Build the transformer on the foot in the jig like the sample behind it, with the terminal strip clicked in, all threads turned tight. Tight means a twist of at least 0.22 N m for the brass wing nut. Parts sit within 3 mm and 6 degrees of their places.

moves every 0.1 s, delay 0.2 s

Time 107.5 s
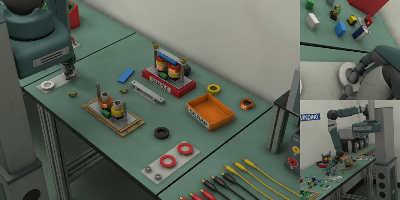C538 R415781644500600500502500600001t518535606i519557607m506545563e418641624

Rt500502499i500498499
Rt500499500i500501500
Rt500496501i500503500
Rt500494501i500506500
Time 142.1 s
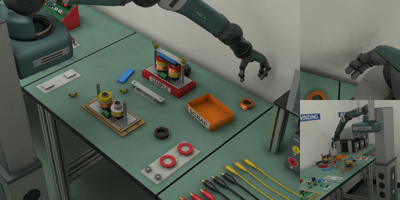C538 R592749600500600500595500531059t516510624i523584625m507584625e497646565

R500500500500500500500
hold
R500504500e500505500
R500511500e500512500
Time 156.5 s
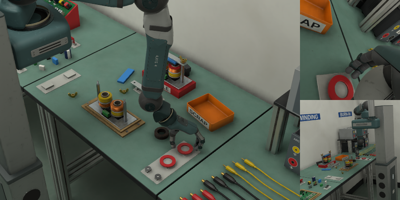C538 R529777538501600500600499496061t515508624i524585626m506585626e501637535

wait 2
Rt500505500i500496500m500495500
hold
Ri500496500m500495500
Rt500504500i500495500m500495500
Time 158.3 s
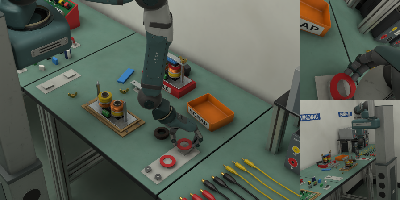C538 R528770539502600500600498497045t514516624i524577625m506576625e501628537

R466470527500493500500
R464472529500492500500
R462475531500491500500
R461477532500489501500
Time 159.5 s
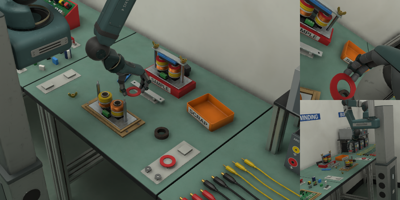C538 R481742574501600500590499543045t514516624i524577625m506576625e491611577

R467525526500484501500
R468526525500484500500
R471523523501485500500
R475520520501488500500
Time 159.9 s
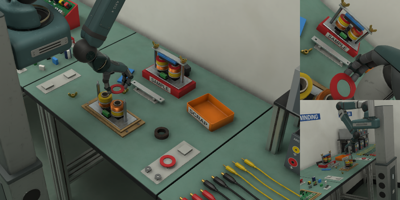C538 R466750585501600500577499563045t515516624i524577625m506576625e481624594

R483514514500491501500
R492506507
hold
hold
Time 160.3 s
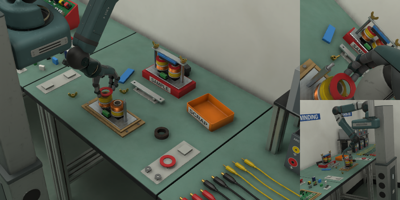C538 R458758592501600501566499575045t515516624i524577625m506576625e473631603

hold
R500502500501501500500t502519497i499489499m500491498
R500504500501502501500t502517497i499490498m500492498
R501505499t502516498i499491499
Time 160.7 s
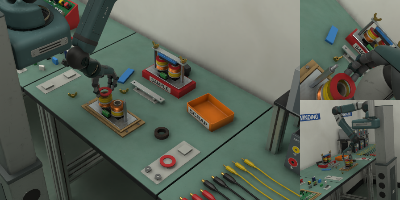C538 R457758592501600501566499575046t515516624i524577625m506576625e472631603

R501505499500501501500t501515498m500493499
R500506500t501514498
R500507500i499492499m500494499
Rt501514498
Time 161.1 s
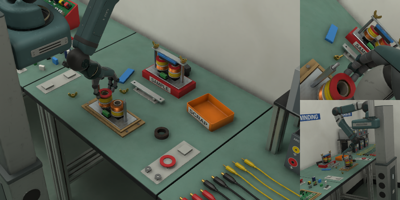C538 R457760592499600501568499573046t516515624i524577626m506576625e473633603

hold
Rt501513499i499493499
hold
hold
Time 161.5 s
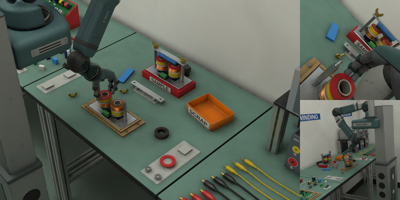C538 R457762592499600501568499573046t516515624i524577626m506576626e473634603

Rt500507499i500496499m500497499
Rt500500499i501500500m500499500
Rt500498500i500502500m500502500
Rt500496500i500504500m500504500
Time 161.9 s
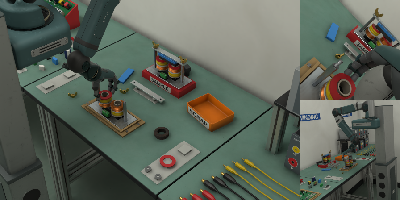C538 R457762592499600501568499573047t516515625i524577625m506576625e473634603

Rt500493500i499508500m500509500
Rt500495500
Rt500498500i500504500
Rm500501500
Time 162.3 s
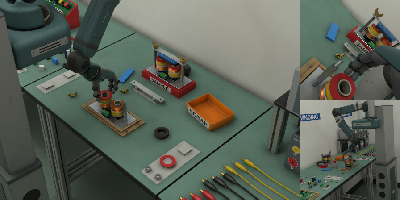C538 R457762592499600501568499573058t515509624i524583626m506582626e473634603

R500495500
R500487500
R502482497500501500500
R506484493500504500500
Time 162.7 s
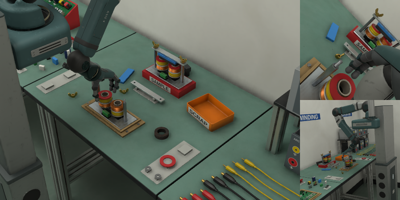C538 R457759592499600501568499573061t515509624i524585625m506585626e473632603

R512488486500508500500
R518492477500512500500
R523495470500516500500
R526497467500518500500
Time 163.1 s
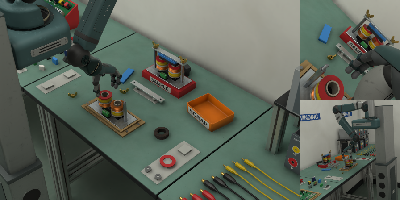C538 R461754587499600501574499568061t515509624i524585625m506585626e480627596

R528498465500518499500
R528498464500518499500
R528499464499518500500
R529499462499518500500
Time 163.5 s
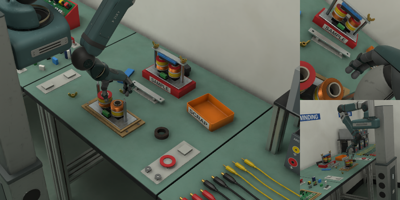C538 R472753574500600502589499546061t515509624i524585625m506585626e492626577

R531498460500519499500
R533498458500518499500
R531500459499516500500
R529503462499514500500
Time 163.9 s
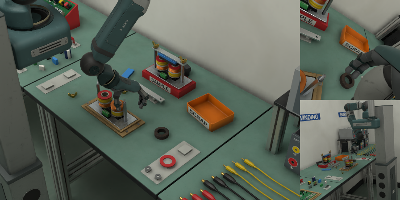C538 R485752558501600502598499520061t515509624i524585625m506585626e500622554

R525509466499512500500
R523516470499510499500
R523521470499509499500
R524525468500509500500
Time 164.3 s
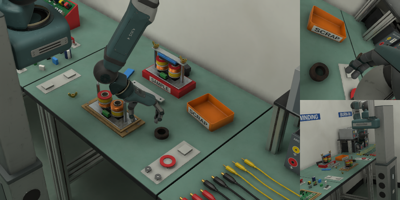C538 R498755544501600501600499500061t515509624i524585625m506585626e501621538

R524525468500509500500
R521523471500508500500
R519520474500506500500
R517517477499505500500
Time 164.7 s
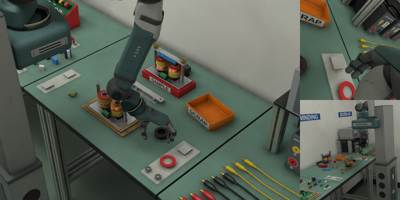C538 R508765531501600500599499487061t515509624i524585625m506585626e501628527

R512512483499504499500
R505506491
hold
R500500500500500500500
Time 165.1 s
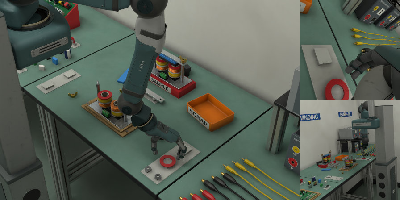C538 R514772523502600500598498480061t515509624i524585625m506585626e500633522

hold
hold
R499505501
R499511502
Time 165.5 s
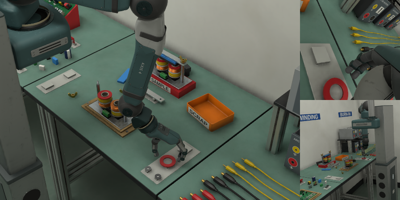C538 R515772523502600500598498480061t515509624i524585625m506585626e500633522

R499514502
R499514501
R499508500
hold
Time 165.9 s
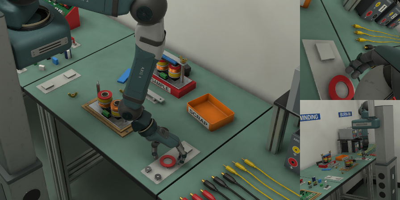C538 R514777524502600500598498480061t515509624i524585625m506585626e499638522

R500500500
hold
Rt500505500i500495500m500495500
hold
Rt500505500i500495500m500495500
Rt500504500i500495500m500494500
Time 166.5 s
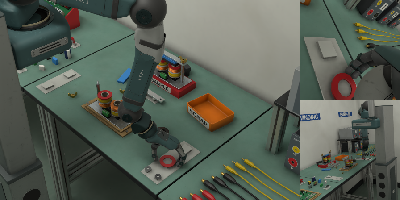C538 R514778523502600500598498480057t515510624i524583625m506583626e499639522

Rt500504500i500495500m500494500
Rt500504500i500495500m500494500
Ri500498500m500498499
Rt500512498i499495499m500495498
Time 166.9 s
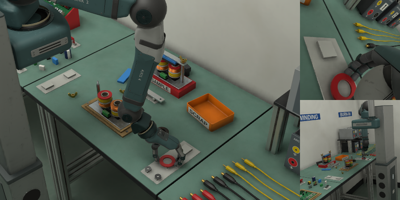C538 R514778523502600500598498480049t516514624i524578626m506577626e499639522

Rt501520497i499492499m500492497
Rt501521496i499490498m500490497
R500498500t501522496i499488498m500488497
R500489500t501521496
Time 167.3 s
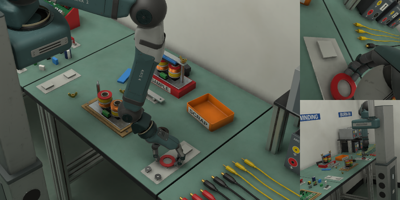C538 R514778523502600500598498480046t516516624i524578625m506577625e499639522

R499479502500499500500
R494473508500498500500
R488471515500496500500
R481471525500493500500
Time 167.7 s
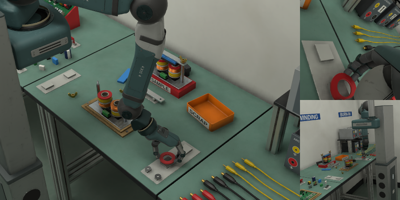C538 R513770525502600500598498481046t515516624i524577625m507576625e500632523

R476471533500491500500
R473474538500489500500
R471476540500488500500
R470478541500487501500
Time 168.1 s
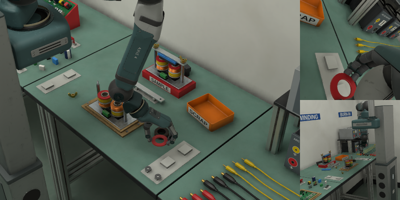C538 R505759535502600500600498491046t515516624i524577625m507576625e501622533

R470480541501486501500
R470482542501484500500
R469483543500483500500
R469485542500482500500
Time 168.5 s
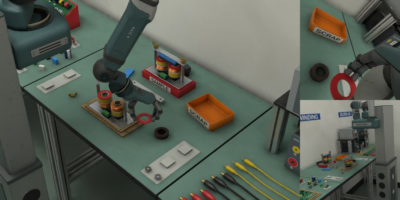C538 R491750552501600500599499512046t515516624i524577625m507576625e500617551

R470487541501482500500
R471491539501482501500
R473496536500482501500
R479503529500486500500
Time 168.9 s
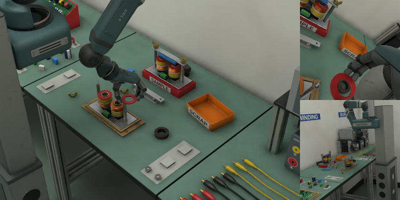C538 R478744568502600501593498537046t515516624i524577625m507576625e493615573

R485510520501490500500
R492520511
R497527505500498500500
R499528502
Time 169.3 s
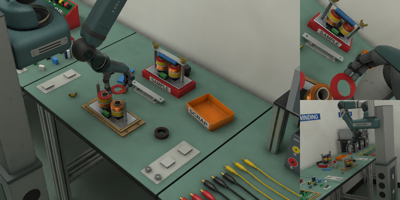C538 R470746578501600501584498554046t515516624i524577625m507576625e487621585

R499524501500500500500
R500515500
R500505500
hold
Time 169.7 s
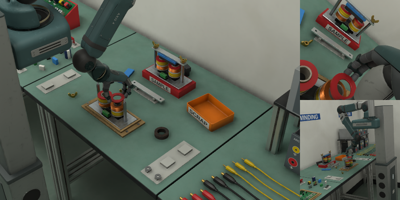C538 R470757579501600501584499555046t515516624i524577625m507576625e487631586

hold
R500501500500501501500t502519497i498490499m500490498
R500503500500502502500t502517497i498491499m500491498
R500505500t502516498i499492499m500492499
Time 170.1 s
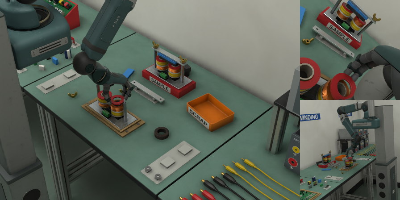C538 R470758579501600501584499555046t515516624i524577625m507576625e487631586

R500506500t501515498
R500507500t501514498i499492499m500493499
R500507500i499493499
hold
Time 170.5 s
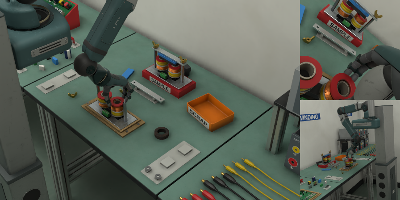C538 R470760579499600501584500554046t516515624i524577625m507576626e487633586

R500502500t500513498
hold
hold
Rt500510499i499495499m500495499
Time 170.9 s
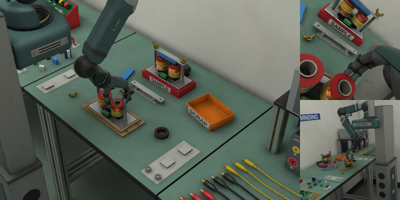C538 R470762579499600501584500554046t516515624i524577625m507576626e487634586

Rt500503500i500498500m500498500
Rt500499500i500501500m500501500
Rt500497500i500503500m500503500
Rt500495500i500505500m500505500
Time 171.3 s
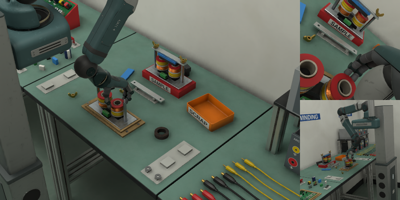C538 R470761579499600501584500554048t516514625i524578626m507577626e487634586

Rt500493500i500508500m500509499
Rt500496500i500505500m500507499
Rm500504499
R500498500t500501500
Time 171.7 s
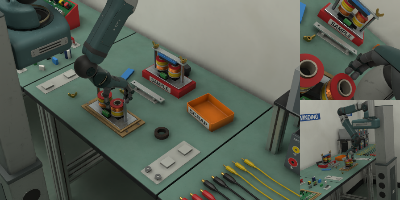C538 R470761579499600501584500554062t516508625i524585626m507585625e487634586

R500489500m500499500
R502480501
R507475508501500500500
R513475516501499500500
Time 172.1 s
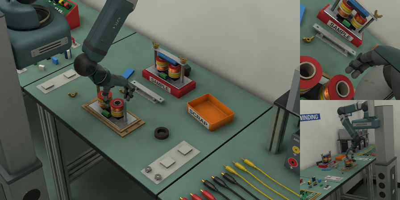C538 R470757579499600501584500554061t516509625i524585625m507585625e487629586

R521477526501498501500
R528479533501498502500
R532482538501498502500
R534484540502499502500
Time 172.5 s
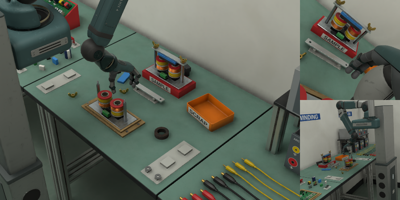C538 R478747590498600503583500555061t516509625i524585625m507585625e484612588

R534486540502501502500
R535488540502502503500
R535489541502502503500
R535490541503502503500
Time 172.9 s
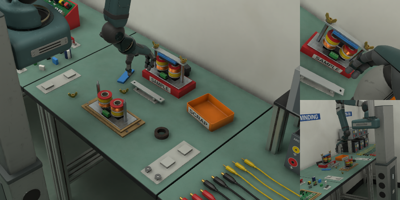C538 R492741607494600505584502555061t516509625i524585625m507585625e479601590

R535491541503503503500
R535492541503503503500
R534494540502503503500
R535496540502503502500
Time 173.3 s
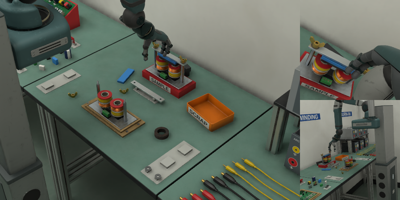C538 R507737625490599509586504551061t516509625i524585625m507585625e476598591

R535500540502503502500
R533504539502503502500
R527510532502502501500
R520516523
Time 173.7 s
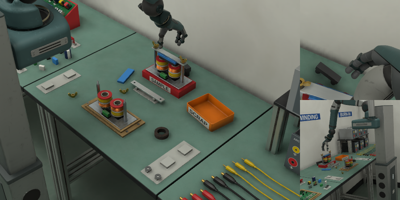C538 R521737643486598511588507548061t516509625i524585625m507585625e477605594

R515526517501501500500
R512535514
R512541514
R512542514501500500500
